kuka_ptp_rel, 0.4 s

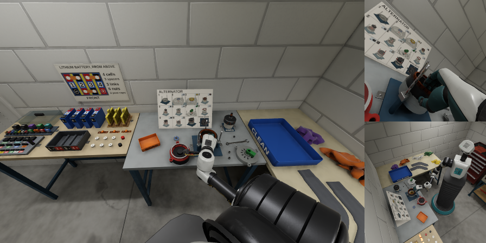R joints -17 26 99 -49 -56 89, 385 -485 100, 34 -45 -83, 49 -66 56, 20, tips 15 31 124, 21 67 125, 4 65 125, -13 74 121, -28 59 109. Torso joints 443. Base. Head -37 41. Camera 57 -56 733, 60 -45 -66, -60 -80 0

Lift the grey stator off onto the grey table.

GRIP(0.0)
SET_thumb({thumb_x 6.5, thumb_y 42.7, thumb_z -26.2})
SET_index({index_x -0.9, index_y -25.9, index_z -10.2})
SET_middle({middle_x 0.0, middle_y -16.5, middle_z -6.4})
SET_ring({ring_x 1.2, ring_y -6.4, ring_z -1.4})
SET_little({little_x 0.0, little_y 5.6, little_z 0.0})
